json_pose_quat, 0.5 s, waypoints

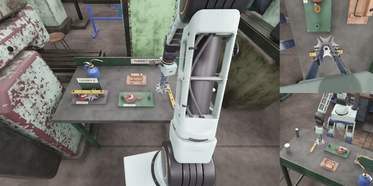R 478 -111 110, 0 0 -100, 100 9 0, 25. Base. Camera -5 122 678, 61 -11 -78, -17 -98 0
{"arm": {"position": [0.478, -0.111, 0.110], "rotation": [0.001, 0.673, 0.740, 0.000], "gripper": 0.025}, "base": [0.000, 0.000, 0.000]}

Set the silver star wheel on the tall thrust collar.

{"arm": {"position": [0.468, 0.016, 0.113], "rotation": [-0.002, 0.705, 0.709, 0.002], "gripper": 0.014}}
